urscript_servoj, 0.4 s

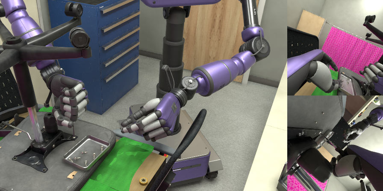R joints -3 89 -52 111 -90 -55 64, 637 -706 911, 91 -42 8, 42 90 -11, 0, tips 61 113 179, 36 73 111, 10 70 112, -17 66 102, -39 65 96. L joints 45 -4 -82 71 -24 -17 135, 657 -450 838, -8 -91 -41, -97 17 -19, 24, tips 26 -47 218, 36 -117 220, 4 -76 130, -17 -70 115, -37 -68 104. Torso joints 507. Camera 1647 -705 1605, -81 26 -52, 29 96 2
servoj([-0.0596, 1.5525, -0.9035, 1.9405, -1.5758, -0.9638, 1.1086]) # right
rq_move(255) # right
set_thumb([0.061, 0.113, 0.179]) # right
set_index([0.036, 0.073, 0.111]) # right
set_middle([0.010, 0.070, 0.112]) # right
set_ring([-0.017, 0.066, 0.102]) # right
set_little([-0.039, 0.065, 0.096]) # right
servoj([0.7930, -0.0633, -1.4269, 1.2359, -0.4257, -0.2909, 2.3618]) # left
rq_move(219) # left
set_thumb([0.026, -0.047, 0.218]) # left
set_index([0.036, -0.117, 0.220]) # left
set_middle([0.004, -0.076, 0.130]) # left
set_ring([-0.017, -0.070, 0.115]) # left
set_little([-0.037, -0.068, 0.104]) # left
set_torso([0.507])

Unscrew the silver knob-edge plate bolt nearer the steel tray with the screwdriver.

servoj([-0.0602, 1.5568, -0.9035, 1.9473, -1.5660, -0.9631, 1.0400]) # right
set_thumb([0.061, 0.115, 0.178]) # right
set_little([-0.038, 0.066, 0.095]) # right
set_index([0.034, -0.117, 0.220]) # left
set_middle([0.003, -0.077, 0.130]) # left
